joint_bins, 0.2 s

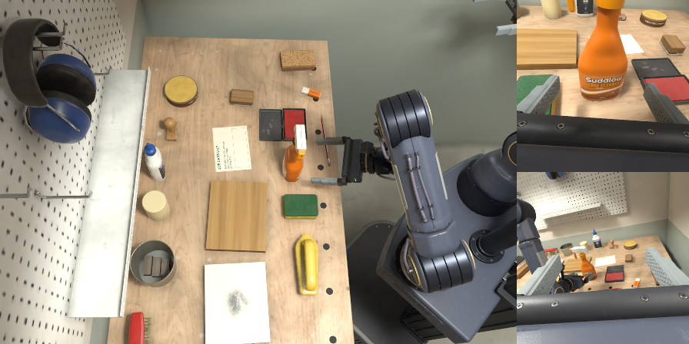R joints 12 -11 -34 113 63 90 71, 349 -300 407, 59 80 -7, 79 -60 -14, 110. L joints -30 59 5 127 72 -86 167, 441 132 90, 76 53 -38, 57 -82 0, 110. Torso joints 578. Camera 223 658 1188, 26 -32 -91, -71 -70 4

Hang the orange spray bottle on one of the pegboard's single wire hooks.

128 128 128 128 128 128 128 255 136 130 121 123 116 134 127 255 128
